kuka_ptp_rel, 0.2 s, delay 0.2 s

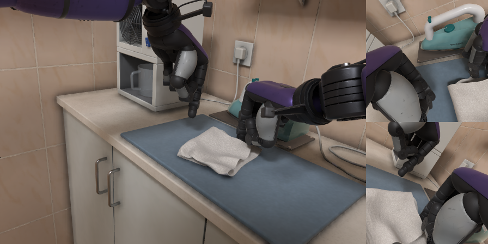R joints -58 125 44 104 18 -17 96, 923 -382 872, 36 21 -91, 87 26 41, 0, tips 37 77 141, 30 89 219, 11 76 130, -17 70 116, -39 68 105. L joints 101 -16 -92 29 -93 61 -151, 969 -231 925, -14 -9 -99, -93 36 10, 0, tips 36 -77 140, 30 -84 218, 11 -76 130, -18 -70 116, -39 -68 105. Torso joints 342. Camera 169 -255 1204, 93 5 -37, 8 -99 7

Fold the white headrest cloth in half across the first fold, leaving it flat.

R: PTP_REL {A1 0.05, A2 -0.05, A3 -0.03, A4 0.07, A5 -0.02, A6 -0.01, A7 0.01}
R: SET_index({index_x 1.1, index_y -2.4, index_z -1.2})
L: PTP_REL {A1 0.04, A2 0.10, A3 -0.04, A4 0.25, A5 -0.05, A6 0.01, A7 0.18}
L: GRIP(0.3)
